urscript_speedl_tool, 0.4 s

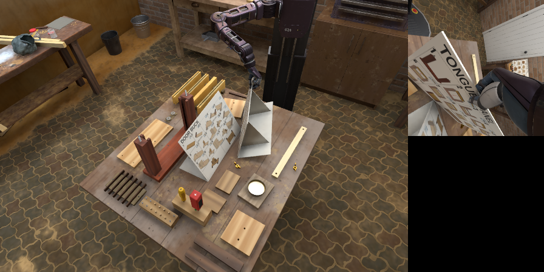R 194 955 1135, -32 87 -37, 94 25 -21, 0, tips 11 33 104, 18 44 106, 4 44 105, -9 36 47, -18 35 43. Base. Camera 1232, -6 77 64, 100 8 0

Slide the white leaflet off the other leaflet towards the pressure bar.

speedl(in_tool([-0.023, 0.112, -0.010, 0.24, 0.05, 0.05]), a=5)
rq_move(255)
set_thumb([-0.003, 0.000, 0.000])
set_index([0.005, 0.015, 0.008])
set_middle([0.000, 0.000, 0.000])
set_ring([0.000, 0.000, 0.000])
set_little([0.000, 0.000, 0.000])
set_base([0.000, 0.000, 0.000])
